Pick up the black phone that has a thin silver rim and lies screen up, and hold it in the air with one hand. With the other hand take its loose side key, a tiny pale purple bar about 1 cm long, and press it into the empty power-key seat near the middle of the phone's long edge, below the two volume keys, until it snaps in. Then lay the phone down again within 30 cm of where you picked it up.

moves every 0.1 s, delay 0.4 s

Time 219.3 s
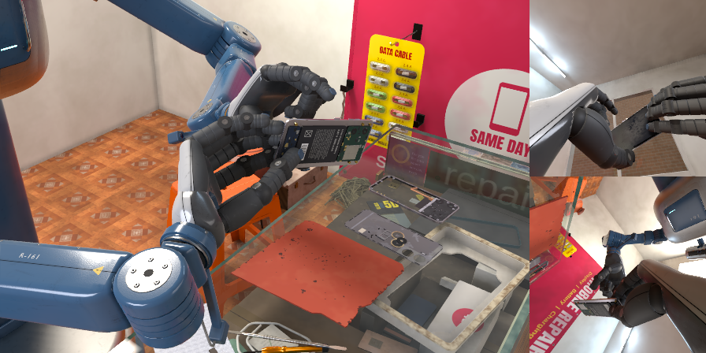C533 R508598413580474553445500583001t521554677i530576677m506576678r482575673l461575655e370617389 L519600432561510421474596493062t521491677i521377678m509438606r486443594l470445584e478623589

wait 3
L500498497
L501498494
L503499492
L504500490
L504499489
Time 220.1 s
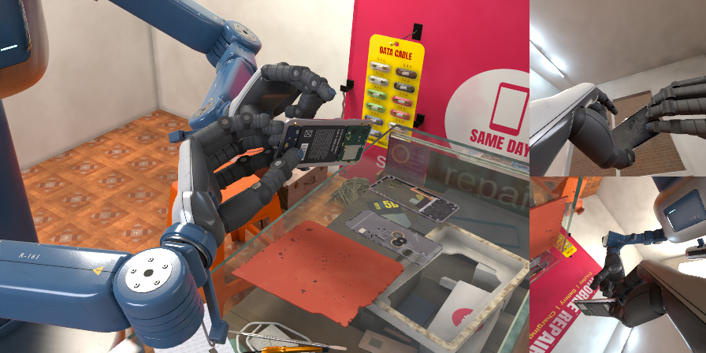C533 R508598413580474553445500583001t521554677i530576677m506576678r482575673l461575655e370617389 L519600432560511421474596493062t521491677i521377678m509438606r486443594l470445584e478622590

L503499489e503499485
L502499492
L502499494
L500499497
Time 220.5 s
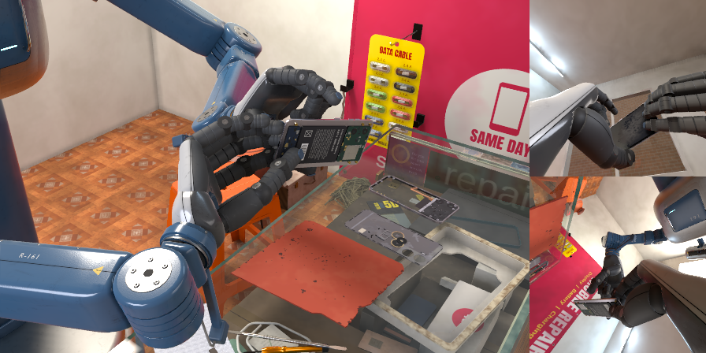C533 R508598413580474553445500583001t521554677i530576677m506576678r482575673l461575655e370617389 L522600428560511421474596493062t522491677i521377678m509438606r486443594l470445584e478623587

hold
hold
hold
hold
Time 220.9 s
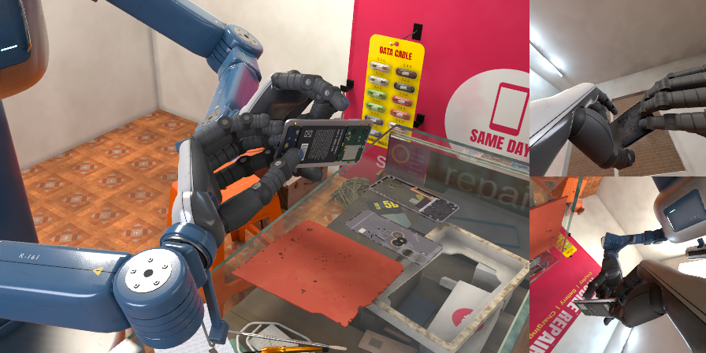C533 R508598413580474553445500583001t521554677i530576677m506576678r482575673l461575655e370617389 L523600425560511421474596493062t521491677i521377678m509438606r486443594l470445584e479622583

L500501501500500498500
L500503501t500498500i500503500
L499502501500500498500t500495500i500505500
Li500505500m500500499r500500499
Rt500527490 Lt500499500i500502500m500500499
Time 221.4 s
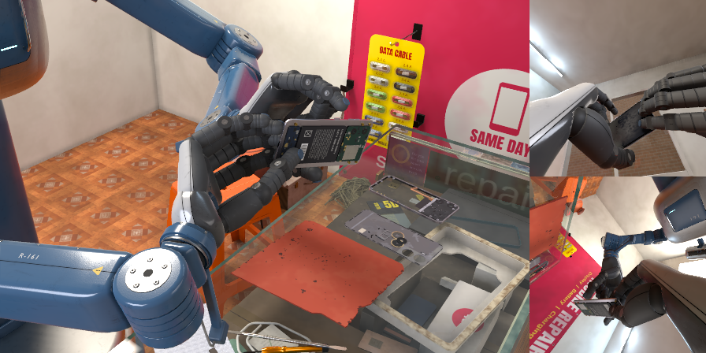C533 R508598413580474553445500583001t521554677i530576677m506576678r482575673l461575655e370617389 L523600425560511421474596493062t521491677i521377678m509438606r486443594l470445584e479622583

Lt500499500i500501500
Li500499500m500500501
hold
hold
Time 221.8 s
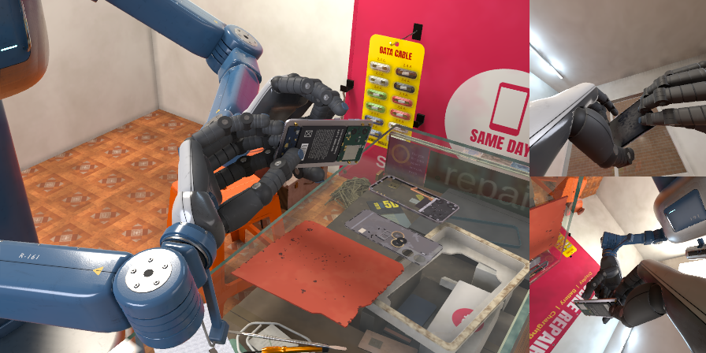C533 R508598413580474553445500583001t521554677i530576677m506576678r482575673l461575655e370617389 L524601425561509421476597493056t522487677i521381678m509438606r486443594l470445584e479623583

L499498501
L500498501t499498500i500502500
Lt499495500i500506500
Lt500495500
Lt500496499i500505496
Lt500498499i500503499
Lt501496500i501506501m500500498r500500499l500499499
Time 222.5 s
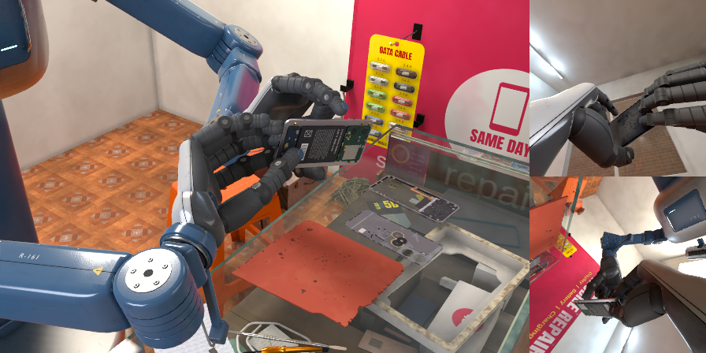C533 R508598413580474553445500583001t521554677i530576677m506576678r482575673l461575655e370617389 L524601425561509421476597493055t522486677i521381678m509438606r486443593l470445584e479623583

Lt501490500i501511501m500501495r500500496l501499497
Lt501485499i502515499r500500496l501499496
Lt500485499m500500495r500500496l501499496
Lt500484499i501514495m500500495r500500496l501499496
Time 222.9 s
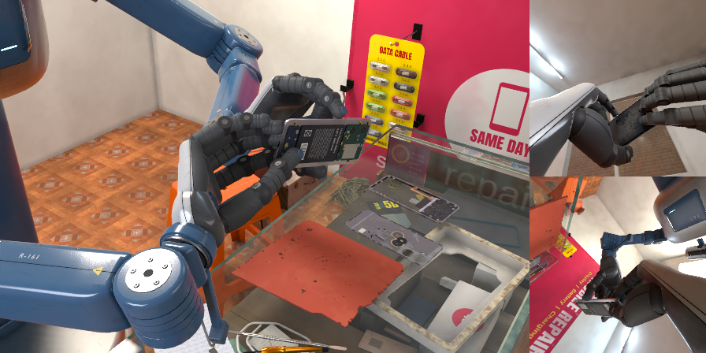C533 R508598413580474553445500583001t521554677i530576677m506576678r482575673l461575655e370617389 L524601425561509421476597493049t521482676i521387676m509438606r486443593l470445584e479622583

Lt501484499r500500496l501499497
Lm500500496r500499496l500499497
Lm501500496r500499496l500499497
Lm501500496r499499496l500499497
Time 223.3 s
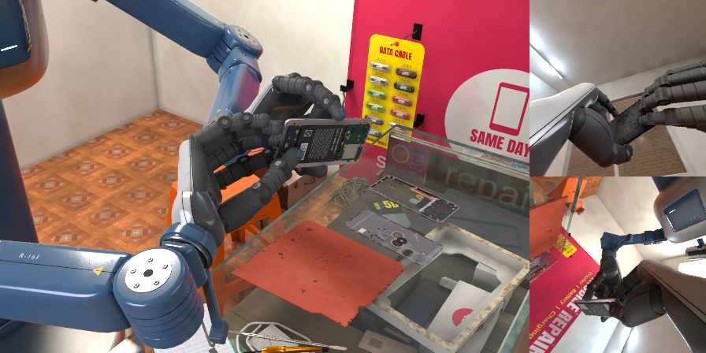C533 R508598413580474553445500583001t521554677i530576677m506576678r482574673l461575655e370617389 L524601425561509421476597493046t521481676i522389677m509439600r486443589l470444580e479622583

Lm500500496r499499496l500499497
Lt500488499i501510499r500499498
L498498500499499500500t500496500i500503500m500500501r500500501l500500501
Lt500501500i500500501m500500503r501501502
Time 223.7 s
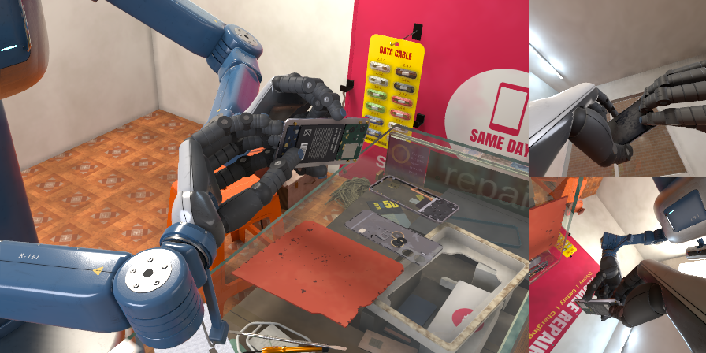C533 R508598413580473553445501583001t521554677i530576677m506576678r482575673l461575655e370617389 L524601425561509421476597493046t521481677i521390675m509439595r486442584l470442576e479622583

L498498500500500500500i500500502
Li500500503r500500501
Lt501500500i500500502
L499499501t500502500i500498501
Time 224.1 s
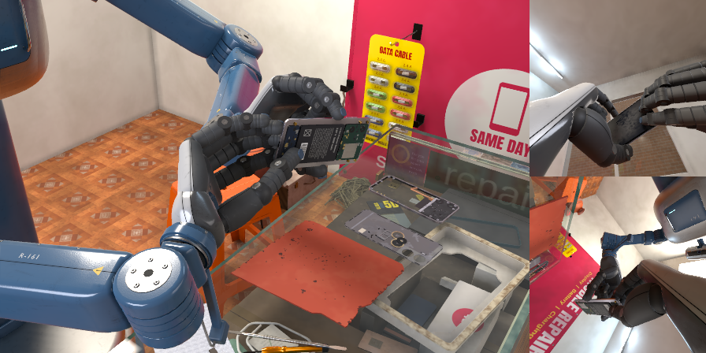C533 R508598413580473553445501583001t521554677i530576677m506576678r482575673l461575655e370617389 L524601425561509421476597493046t521481677i521389675m509439591r486441581l469441574e479623583

Lt501506500i501492500m500500503r500501503l501502503
Lt500509500i500490500m500500507l501503504
Lt500505500i500493500m500500508l500501503
Lt500501500m500500507r500500503l500500502
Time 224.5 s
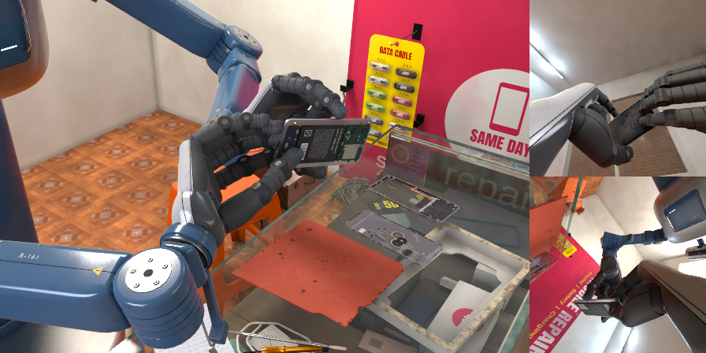C533 R508598413580474553445500583001t521554677i530576677m506576678r482575673l461575655e370617389 L524601425561509421476597493049t521483677i521387678m509439594r486442583l469441575e479623583

Ll500500502
Lt500499500m500499503r499500503l500500502
Lr499500503l500500502
Rt500528489i498485494m500493496r501497499 Lr500500503l501500502
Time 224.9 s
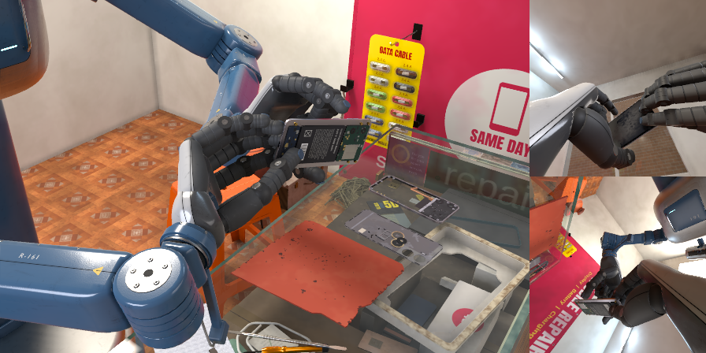C533 R508598413580474553445500583001t521554677i530576677m506576678r482575673l461575655e370617389 L524601425561509421476597493062t521491677i521378678m509439601r487443586l470444578e479623583

Lr500500503l501500502
Lr500500503l501500502
L497498501l500500502
L493498509l500501502
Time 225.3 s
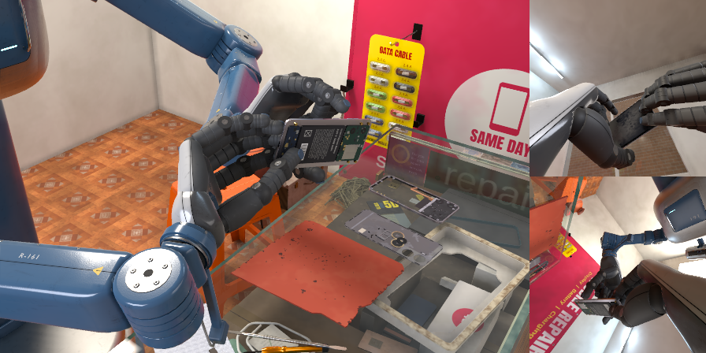C533 R508598413580474553445500583001t521554677i530576677m506576678r482575673l461575655e370617389 L524601425561509421476597493061t521490677i521378678m509438605r486443589l469444581e479623583

L489497519
L487496532e499495527
L489495539500499500500e499492533
Re505491498 L493496527e498495521
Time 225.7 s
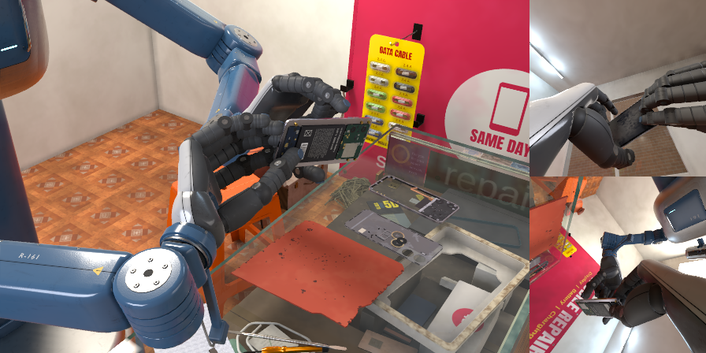C533 R508598413580474553445500583001t521554677i528577677m505576678r482574672l461575655e370617389 L524601425561509421476597493061t521490677i521378678m509438606r486443593l470444584e479623583

Re502485491 L497498509e499499504
Re501482488 L499499499499500499500e501501496
Re501482489
Re502481490
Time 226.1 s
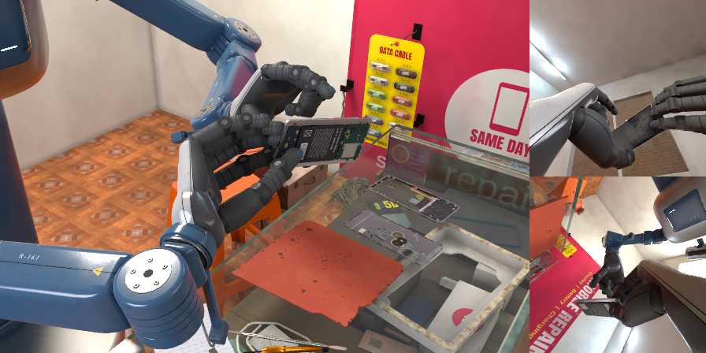C533 R508598413580474553445500583001t521554677i528577677m505576678r482574672l461575655e370617389 L519600438562510422476597493061t521490677i521378678m509438606r486443594l469445585e478621595

Re503481491
Re503482491
Re505481492
R498499499e505481494 L499498500
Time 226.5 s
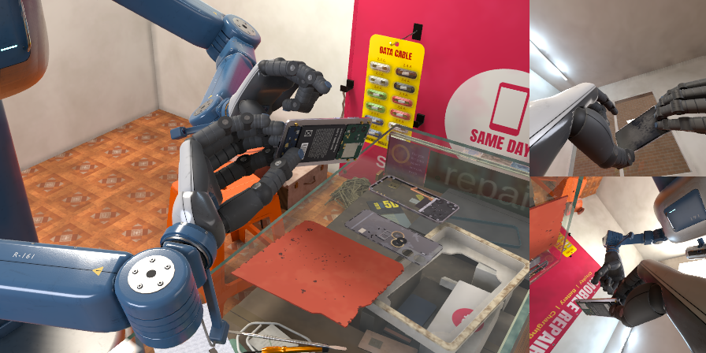C533 R508598412580473553445500583001t521554677i528577677m505576678r482574672l461575655e368611383 L519600440562509422476597492061t521490677i521378678m509438606r486443594l469445585e477620597

Re506481495 L499498500
Re507482496
Re507480496
Re508480497
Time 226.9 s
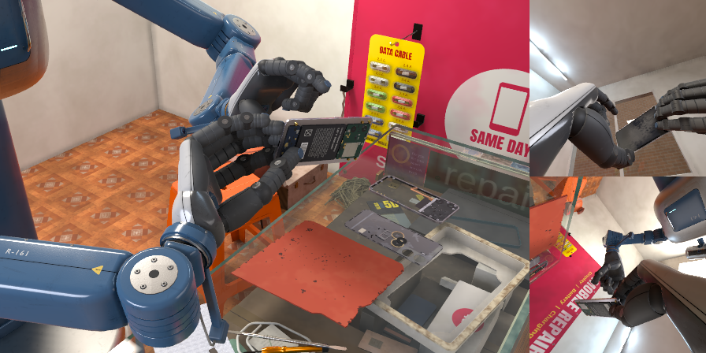C533 R508598413580473553445500583001t521554677i528577677m505576678r482574672l461575655e367604378 L518600440562509422476597492061t521490677i521378678m509438606r486443594l469445585e477620597

Re508480498
Re509483500
Re509483501
Re510481501
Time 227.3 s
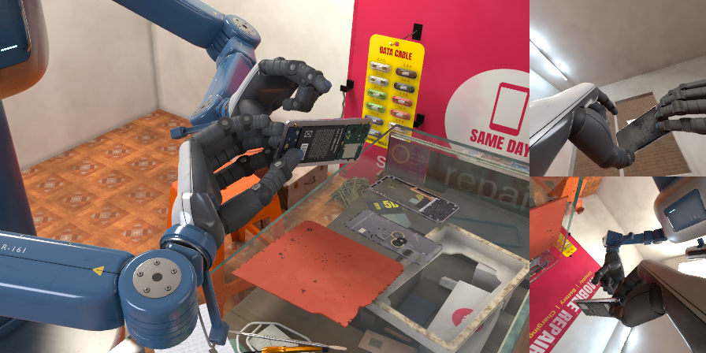C533 R508598413580473553445500583001t521554677i528577677m505576678r482574672l461575655e367595374 L519600440562509422476597492061t521490677i521378678m509438606r486443594l469445585e477620597

R498498500e510480501
Re511484503
R498497501e510487503 L501498504
R497496505503501499500 L510496520500498500500
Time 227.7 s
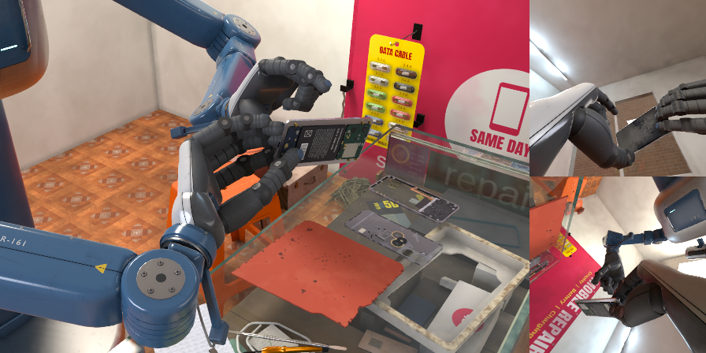C533 R508598413580473553445500583001t521554677i528577677m505576678r482574672l461575655e368587372 L519600440562509422476597492061t521490677i521378678m509438606r486443594l469445585e477620597

R496493510507503497500 L520495535500496500500
R493490515512504496500 L524493542500496500500e500481531
R491487518515505495500 L524495542500496500500e500479531
R490486517517506495500 L524494542500496499500
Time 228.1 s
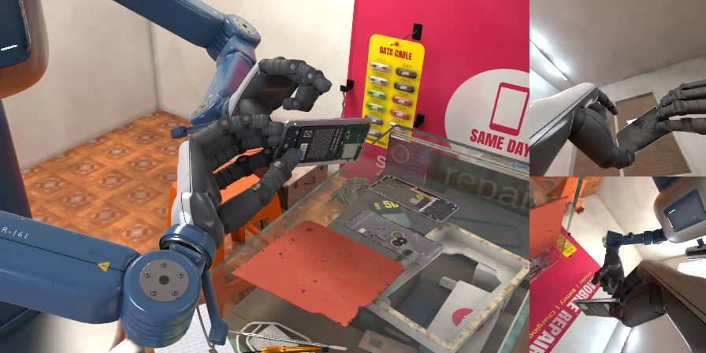C533 R508598413580473553445500583001t521554677i528577677m505576678r482574672l461575655e370579371 L519600440562509422476597492061t521490677i521378678m509438606r486443594l469445585e477620597

R490485516518506495500 L524495541500496500500
R490484515518505496500 L525494540500495500500
R489484515518505496500m501494497r500499500 L524495538500495500500e497482523
R489485514518505496500 L518495531500496500500e498484517
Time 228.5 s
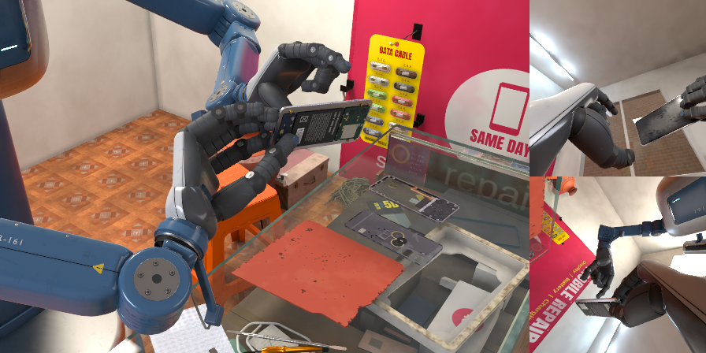C533 R506594418582463543450489586001t521554677i528577677m505576678r482574672l461575655e364585369 L529597458566509425476597491061t521490677i521378678m509438606r486443594l469445585e477613612

R490486514518505496500 L512496522e499490510
R490488514518505496500r501497499 L505498510
R489492515518506496500
R489496515517506496500 L498498499500499499500
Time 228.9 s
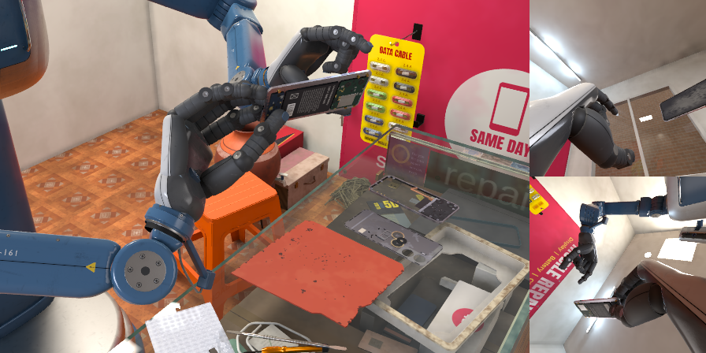C533 R503587423584451524456468584001t521554677i528577678m505576678r482574673l461575655e356597369 L540596476570509429477597490061t521490677i521378678m509438606r486443594l469445585e474604625

R490500517517506496500
R490505518517507497500 L498499500
R490511518516508497500
R489518518516509497500
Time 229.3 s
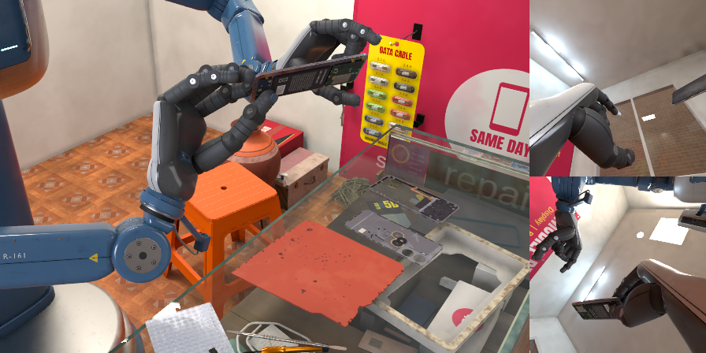C533 R499582428583445503462448576001t521555677i528577678m506576678r483575673l461575655e352611373 L544595482571509431477597489061t521490677i521378678m509438606r486443594l469445585e474600629

R490523517516510497500e503542543
R491528516516510497500e504538546
R492531514515510497500e505536548
R494535512515510498500e505533549
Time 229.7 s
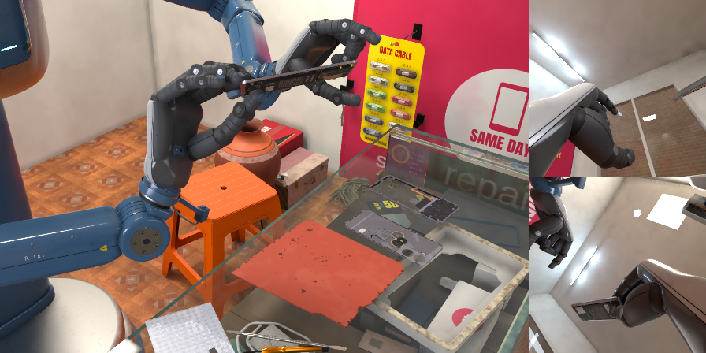C533 R495585434581445481468431565001t521555677i528577678m506576678r483575673l461575655e350629385 L544595482572509431478597489061t521490677i521378678m509438606r486443594l469445585e474601629

R495538511515510499500e508526546
R496540509516511500500e509522545
R497542507516510500500e509521548
R498544506515510501500e507519550
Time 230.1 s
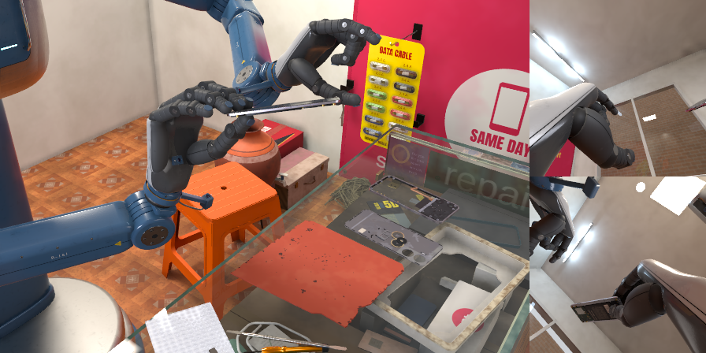C533 R492597439576451457475417550001t521555677i528577678m506576678r483575673l461575655e349646403 L544595482572509431478597489061t521490677i521378678m509438606r486443594l469445585e474601629

R497546504515510502500e507516548
R496548503513510503500e506513545
R496547503511508503500e506509539
R497538502507505502500e507504526
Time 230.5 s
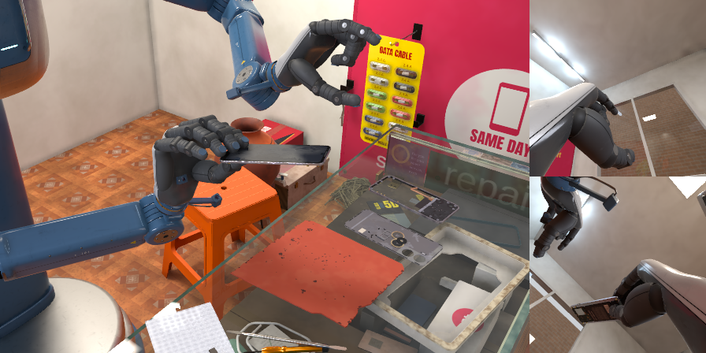C533 R490616441568464436481407533001t521555677i528577678m506576678r483575673l461575655e350657422 L544595482572509431478597489061t521490677i521378678m509438606r486443594l469445585e474601629

R498527501
R498513500
R498503500500500500500
R499498500
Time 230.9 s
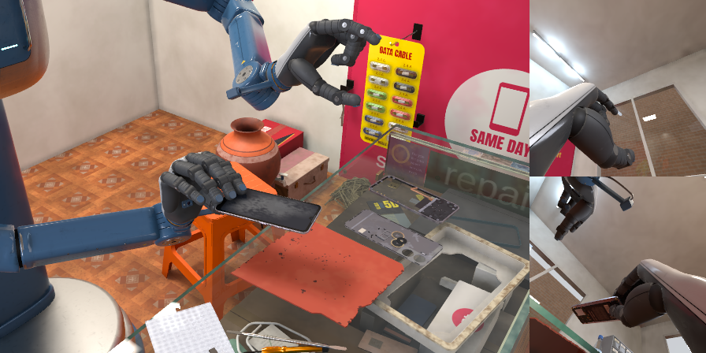C533 R489636442560478423488402518001t521555677i528577678m506576678r483575673l461575655e351662441 L544595482572509431478597489061t521490677i521378678m509438606r486443594l469445585e474601628

hold
hold
hold
R498498499
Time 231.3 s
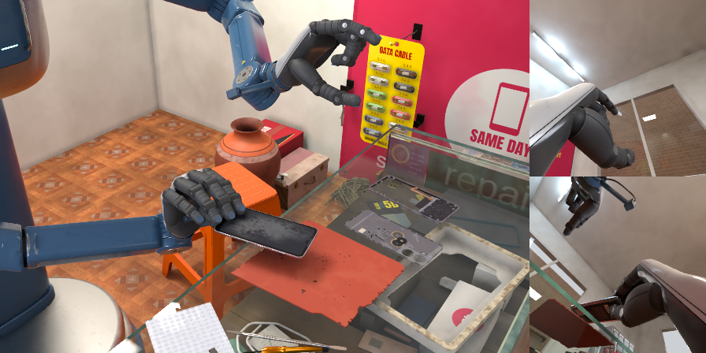C533 R488646442558482421489402515001t521555676i528578678m506576678r483575673l461575655e352663444 L544595482572509431478597489061t521490677i521378678m509438606r486443594l469445585e474601628

R498499498
R498499498
hold
hold
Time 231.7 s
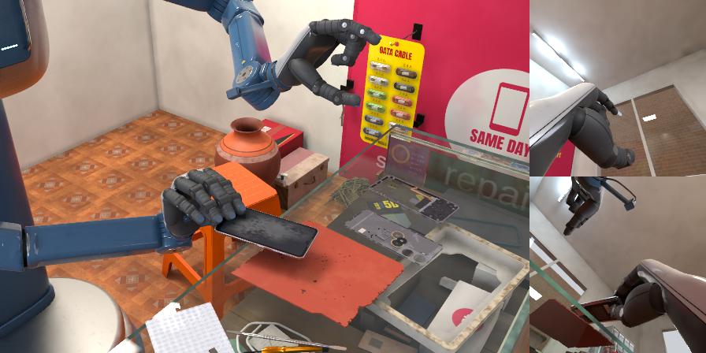C533 R488646442558482421490402514001t521555676i528578678m506576678r483575673l461575655e352663444 L544595482572509431478597489061t521490677i521378678m509438606r486443594l469445585e474601628

R498502500
R498506500
R499509500
R499508500501500500500
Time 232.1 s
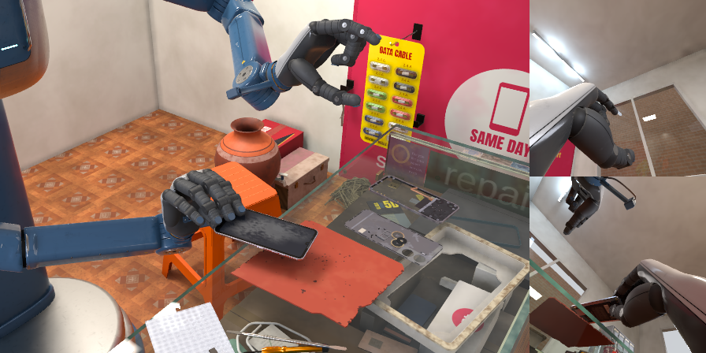C533 R488647442558482421490402514001t521555676i528578678m506576678r483575673l461575655e352663444 L544595482572509431478597489061t521490677i521378678m509438606r486443594l469445585e474601628

R499507500504500502500
R498506500507500504500
R498505500509500506500m501495497r500497499
R498505501509500507500
